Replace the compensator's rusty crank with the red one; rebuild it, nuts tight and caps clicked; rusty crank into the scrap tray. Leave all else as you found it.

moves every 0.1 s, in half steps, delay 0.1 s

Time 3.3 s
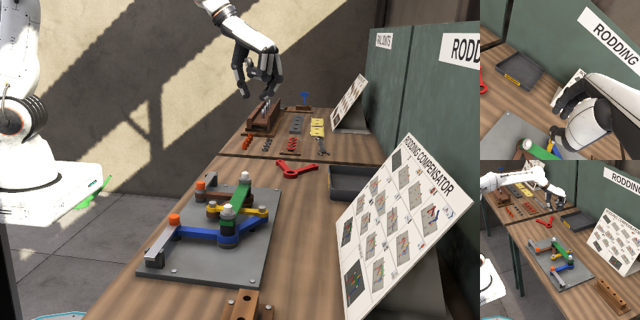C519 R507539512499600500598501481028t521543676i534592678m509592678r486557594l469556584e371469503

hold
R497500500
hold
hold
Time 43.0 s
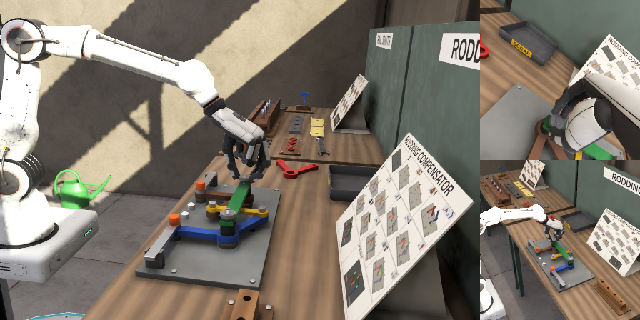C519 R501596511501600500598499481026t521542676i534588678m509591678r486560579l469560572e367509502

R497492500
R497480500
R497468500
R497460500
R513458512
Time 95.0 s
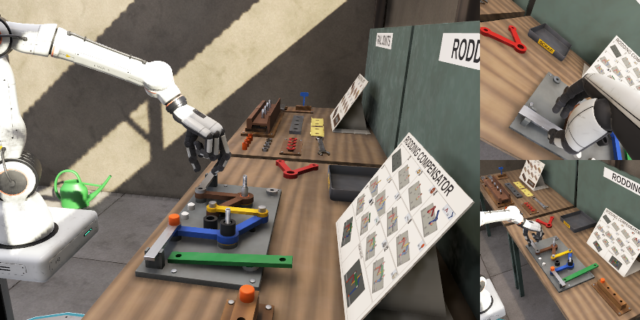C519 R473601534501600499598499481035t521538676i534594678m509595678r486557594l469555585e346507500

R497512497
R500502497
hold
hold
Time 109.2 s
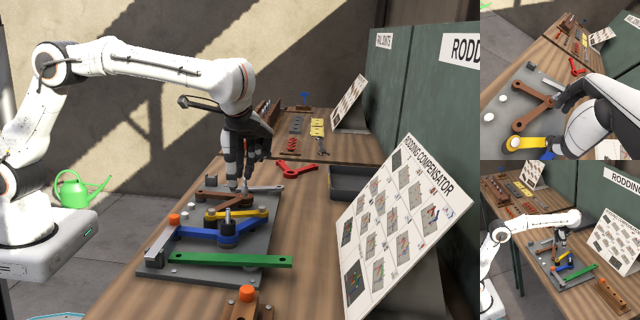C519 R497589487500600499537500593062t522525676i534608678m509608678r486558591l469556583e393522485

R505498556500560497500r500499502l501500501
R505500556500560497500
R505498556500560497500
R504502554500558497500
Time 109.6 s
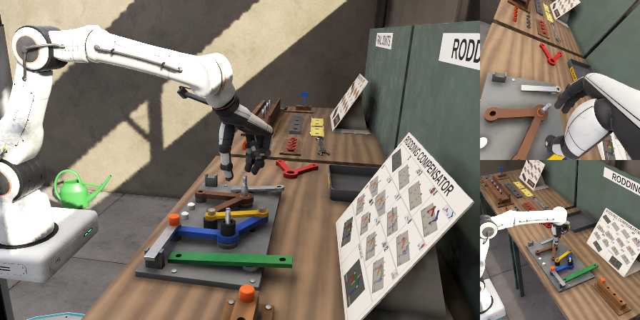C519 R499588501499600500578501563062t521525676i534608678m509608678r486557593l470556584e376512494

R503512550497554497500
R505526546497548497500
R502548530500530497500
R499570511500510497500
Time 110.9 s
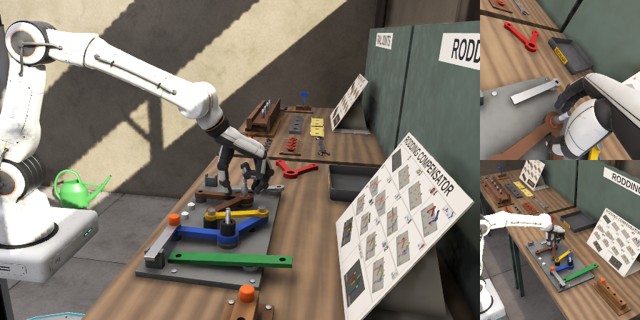C519 R500606510500600500594500533062t521525676i534608678m509608678r486557593l470556584e372511499

R497530500t500504500i500494500m500496500
R497516500t500504500i500494500m500496500
R497506500t500499500i500499500m500496500
Rt501512498i499493499m500495499r500500499l500500499
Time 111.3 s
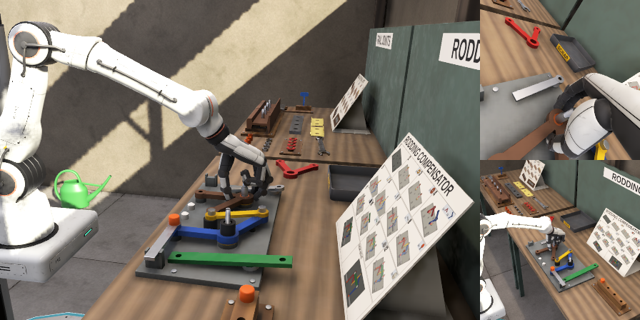C519 R500611510500600500594500533053t521529677i534602679m509603678r486557593l470556584e374511499

R496502498t503530493i498485496m500488496r500500496l500501497
Rt505545486i497477494m499481493l501501496
Rm499480493r500500496l501501496
Rt505544486i497475493m499479493r500500496l501501497
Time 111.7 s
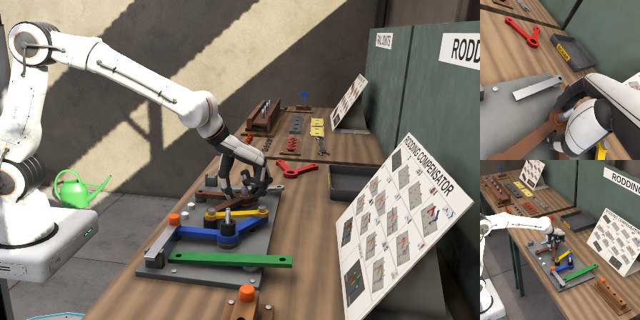C519 R500612510501600500594499533048t521532676i534601678m509602677r486558590l470556581e374511499

Rr500501496l501501497
Rr500501496l500501497
hold
Rr500501496l500501497
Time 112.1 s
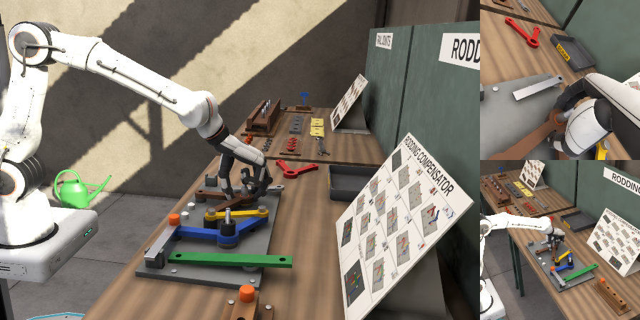C519 R500612510500600500594500533047t520533676i534601678m508602677r486558586l470558577e374511499

R499494498
R499484498r500501496l500501497
R497474500
R497466500r499502498l500501498
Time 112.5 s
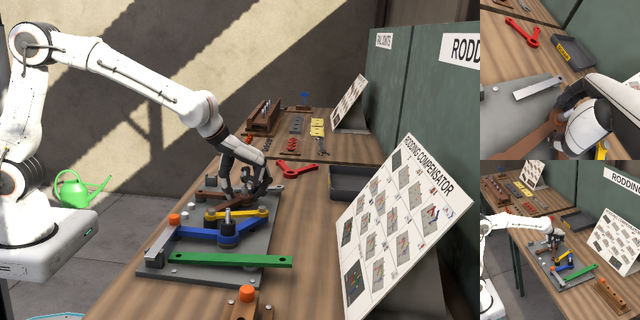C519 R500611510500600500594500533047t521532676i534600678m508601677r486559582l469559574e374511499

R499454498
R499438498
R499426498
R499422498
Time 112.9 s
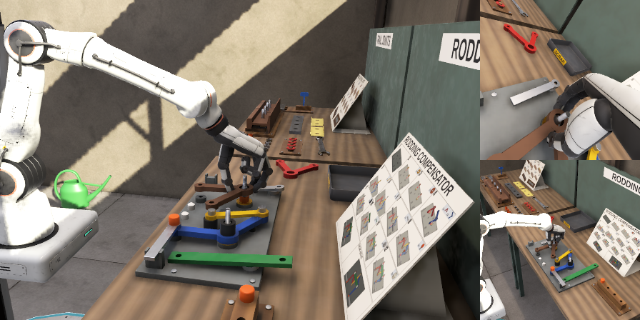C519 R500603510502600500594498533047t521532677i534600678m508601677r485561580l469560572e371510499

R499430498
R499442498
R497464500498500504500
hold
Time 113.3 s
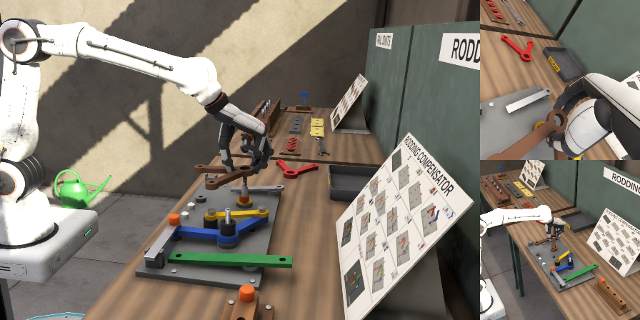C519 R500590510502600500594498533047t521532677i534600678m508600677r485561580l469560572e368509499

hold
hold
hold
hold
R497492500498500504500
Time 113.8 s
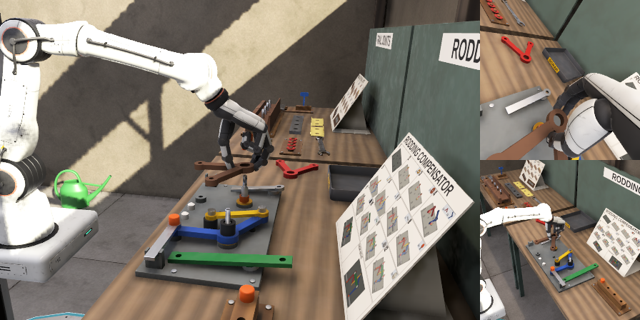C519 R500588510501600500594499533047t521532677i534600678m508600677r485561580l469560572e368509499

R496494498
hold
hold
hold
hold
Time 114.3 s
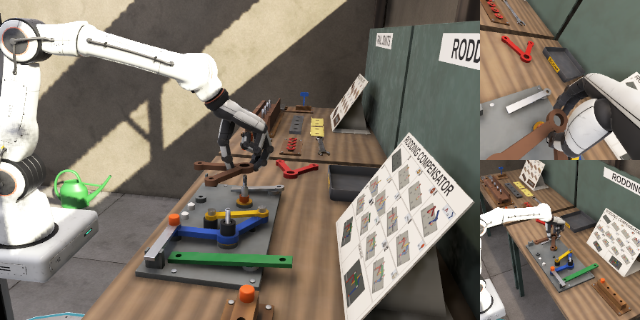C519 R500589510501600500595499533047t521532677i534600678m508600677r485561580l469560572e368509499

R499492498498502504500
R507492496500510503500
R517492496500518503500
R525492495498528504500
R529494494498534504500
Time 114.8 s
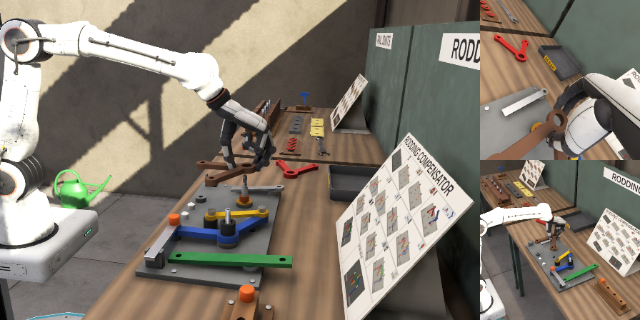C519 R502588510500600500597499525047t521532677i534600678m508600677r485561580l469560572e369510499

R532494494498538501500
R533492493498538501500t504545485i497477494m500481494
R533492493498538501500
R533492490497538503500
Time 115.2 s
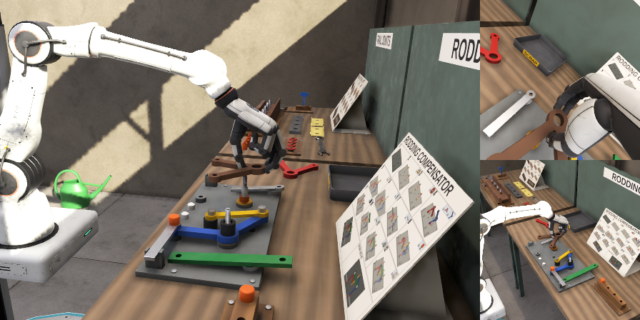C519 R509588509500600500600500498047t521532677i534600678m508600677r485561580l469560572e374511501

R533492493497538503500
R533492493498538501500
R532494494498536501500
R532494491497536503500
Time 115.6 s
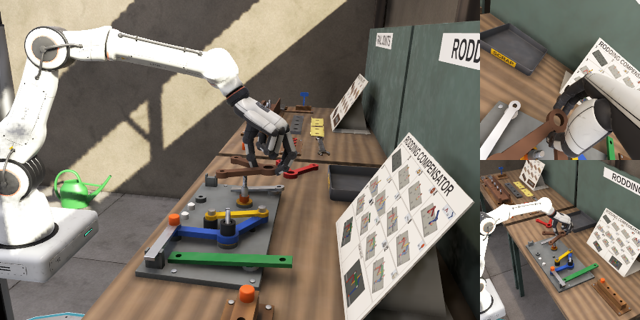C519 R518588507500600500594500466047t521532677i534600678m509601677r485561580l469560572e384515504

R533494493500538503500
R533492493500538503500
R532492491500538503500
R533494493500536503500
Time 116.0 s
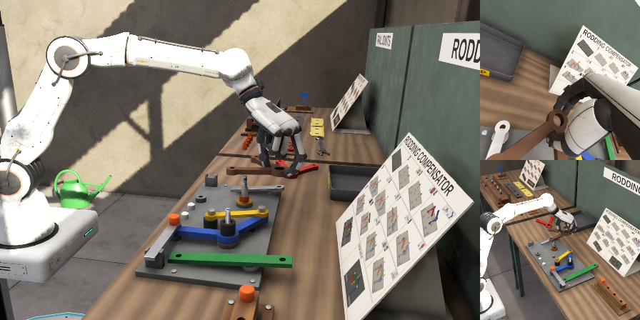C519 R526588505500600499580499440047t521532677i534600678m509601677r485561580l469560572e396522507

R532494491500536503500
R530494493500538503500
R530492493500536503500
R530494493501534502500
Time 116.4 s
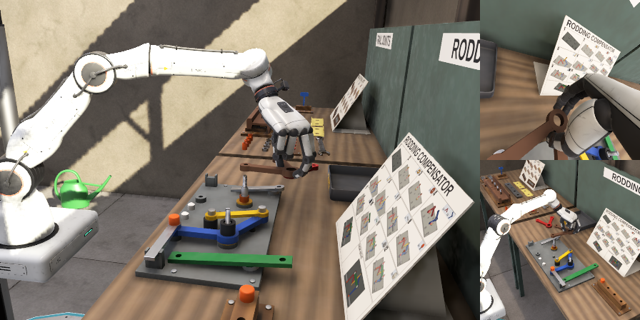C519 R533588504500600499562499422047t521532677i534600678m509601677r485561580l469560572e406530510

R525494492503530503500
R518496493503522503500
R507496496503510503500
hold
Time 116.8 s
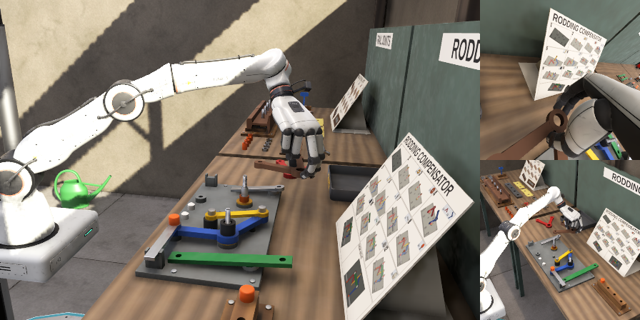C519 R540588503500600499543499410047t521532677i534600678m509600677r485561580l469560572e422549513

R492492496503500500500
R492492496
Rt503545484
hold
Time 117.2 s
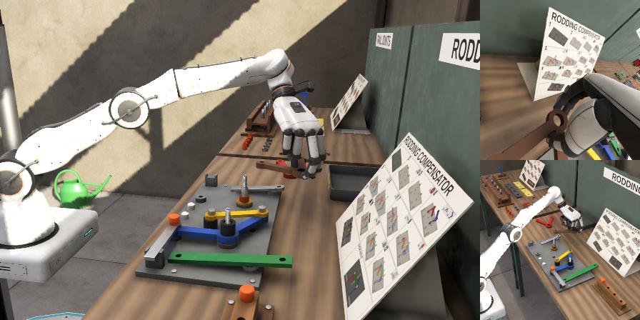C519 R540588503500600498542499409047t521532677i534600678m509600677r485561580l469560572e423552513

hold
B504503500
B512510500
B521518500
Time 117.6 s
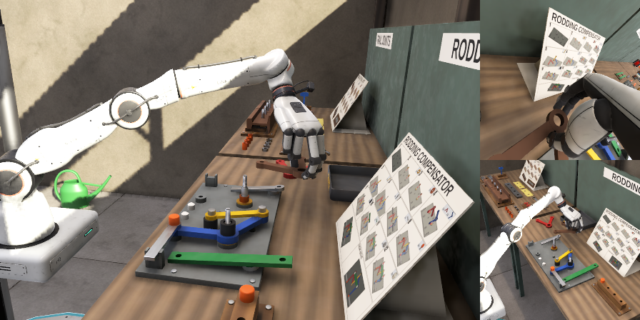C519 R540588503500600498542499409047t520532676i534600678m509601677r485561580l469560572e424552514

B530524500
B537530500
B542535499
B546538499
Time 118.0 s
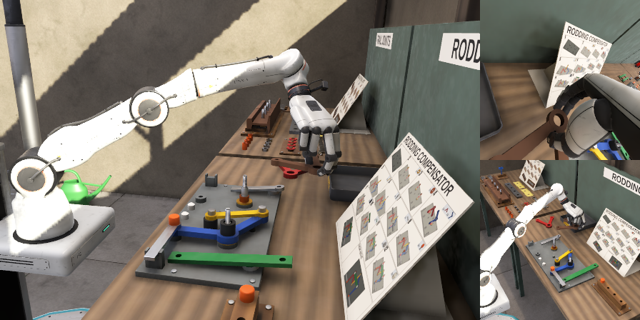C519 R554588511500600499542499409047t520532676i534600678m509601677r485561580l469560572e438552522

B549540500
R493494498504500502500 B550541500
R493494498506500500500 B549540500
B547538500
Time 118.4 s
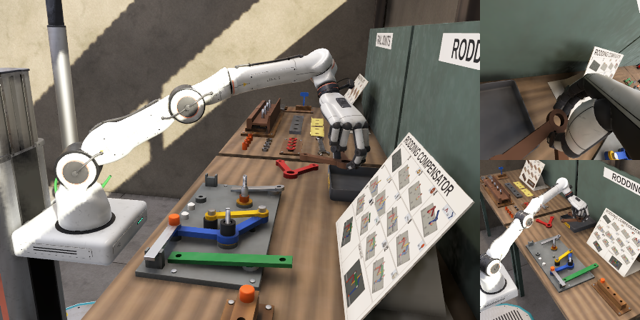C519 R578588525500600499542499409047t520532676i534600678m509601677r485561580l469560572e462552535

R492490496 B542535500
Rt505545485 B537531499
B530525499
B523519500
